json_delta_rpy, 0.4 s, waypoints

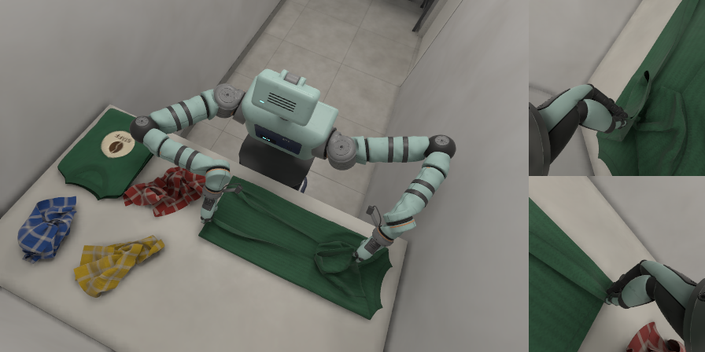R 498 -93 882, 0 0 -100, 100 1 0, 0, tips 12 30 106, 18 42 105, 4 43 107. L 409 412 939, 1 0 -100, -96 28 -1, 0, tips 12 -34 104, 19 -41 105, 4 -33 102. Base. Camera 762 130 1898, -44 -11 -89, -42 90 10

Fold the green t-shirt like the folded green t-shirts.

{"right": {"position": {"x": -16.1, "y": -0.6, "z": -22.3}, "rotation": {"roll": -0.1, "pitch": 0.2, "yaw": 0.0}, "thumb": {"thumb_x": 5.9, "thumb_y": 41.3, "thumb_z": -24.8}, "index": {"index_x": -3.1, "index_y": -25.3, "index_z": -14.9}, "middle": {"middle_x": 0.7, "middle_y": -15.7, "middle_z": -9.0}}, "left": {"position": {"x": -41.5, "y": 0.6, "z": -56.8}, "rotation": {"roll": -0.1, "pitch": 0.2, "yaw": -2.7}, "thumb": {"thumb_x": 6.4, "thumb_y": -35.4, "thumb_z": -22.5}, "index": {"index_x": -5.6, "index_y": 27.0, "index_z": -17.0}, "middle": {"middle_x": 0.5, "middle_y": 6.7, "middle_z": -4.9}}, "base": {"forward": 0.1, "left": 0.0, "turn_left": 0.0}}
